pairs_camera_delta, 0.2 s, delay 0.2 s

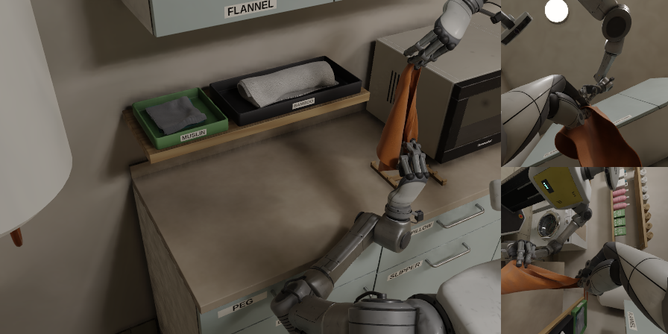R 376 -242 1163, -60 49 63, -31 58 -75, 0, tips 18 48 133, 27 54 136, 8 53 137, -12 51 132. L 391 -51 1277, -11 -96 24, -29 27 92, 0, tips 19 -54 130, 25 -63 137, 5 -53 133, -11 -46 60. Base. Camera 996, -1 -80 -61

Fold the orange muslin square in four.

R: position x=-1 y=-1 z=+2 rotation rx=-0.1 ry=+0.6 rz=+0.5 grip=+1 thumb thumb_x=+5 thumb_y=+36 thumb_z=-20 index index_x=-9 index_y=-25 index_z=-12 middle middle_x=-3 middle_y=-14 middle_z=-9 ring ring_x=+0 ring_y=+0 ring_z=+0 | L: position x=+0 y=+1 z=+0 rotation rx=-1.0 ry=-0.5 rz=+0.3 thumb thumb_x=+3 thumb_y=-26 thumb_z=-15 index index_x=-4 index_y=+25 index_z=-11 middle middle_x=+0 middle_y=+12 middle_z=-8 ring ring_x=+0 ring_y=+0 ring_z=+0 | base forward=+0 left=+0 turn_left=+0.0
